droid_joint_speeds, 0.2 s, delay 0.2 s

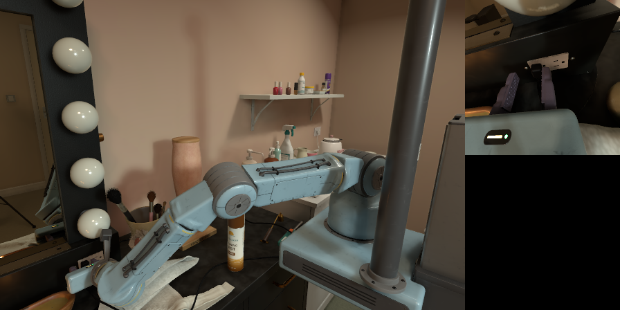R joints -69 83 -20 59 -106 60 -51, 566 557 89, 98 0 -20, -1 -100 -3, 40. Torso joints 567. Base. Camera -147 768 555, 65 -72 -24, -74 -67 1

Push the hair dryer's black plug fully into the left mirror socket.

[-0.22, -0.29, 0.06, 0.48, -0.08, 0.16, 0.11, 0.44, 0.006, 0.000, 0.000, 0.00]
